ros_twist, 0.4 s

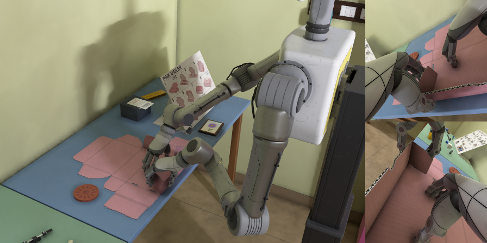R 567 1 16, 2 1 -100, 17 99 1, 95, tips 9 -5 134, 25 106 136, 7 105 134, -11 108 131. L 488 121 51, 16 1 -99, -93 -34 -16, 48, tips 13 -19 134, 25 -84 135, 6 -84 135, -11 -85 131. Base. Camera -142 1184 1051, 39 -77 -51, -88 -48 3

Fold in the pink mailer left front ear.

right_twist: {linear: {x: 0.000, y: 0.000, z: 0.000}, angular: {x: 0.00, y: 0.00, z: 0.00}}
right_gripper: {position: 0.091}
right_thumb: {thumb_x: 0.000, thumb_y: -0.016, thumb_z: -0.001}
right_index: {index_x: 0.001, index_y: 0.010, index_z: -0.002}
right_middle: {middle_x: 0.001, middle_y: 0.003, middle_z: 0.002}
right_ring: {ring_x: 0.000, ring_y: 0.000, ring_z: 0.000}
left_twist: {linear: {x: 0.001, y: -0.021, z: 0.001}, angular: {x: -0.02, y: 0.04, z: -0.26}}
left_gripper: {position: 0.045}
left_thumb: {thumb_x: 0.004, thumb_y: -0.020, thumb_z: 0.000}
left_index: {index_x: 0.001, index_y: -0.002, index_z: 0.000}
left_middle: {middle_x: 0.000, middle_y: 0.009, middle_z: 0.000}
left_ring: {ring_x: 0.000, ring_y: 0.009, ring_z: 0.000}
cmd_vel: {linear: {x: 0.000, y: 0.000}, angular: {z: 0.000}}
